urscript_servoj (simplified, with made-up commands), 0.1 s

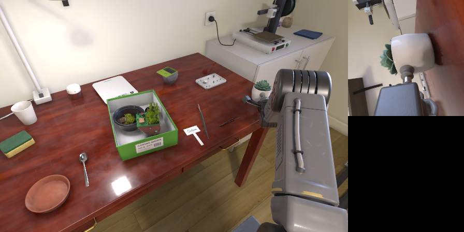R joints 50 65 -6 79 -11 -50 102, 519 -585 56, 70 -70 -11, -7 8 -99, 0. Torso joints 393. Base. Camera 105 187 582, 63 -42 -65, -55 -83 1
servoj([0.8720, 1.1379, -0.1126, 1.3856, -0.1853, -0.8657, 1.7804])
rq_move(255)
set_torso([0.393])
set_base([0.000, 0.000, 0.0000])

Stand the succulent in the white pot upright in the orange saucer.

servoj([0.8734, 1.1195, -0.1102, 1.3750, -0.1792, -0.8835, 1.7742])
set_base([0.000, 0.000, 0.0001])
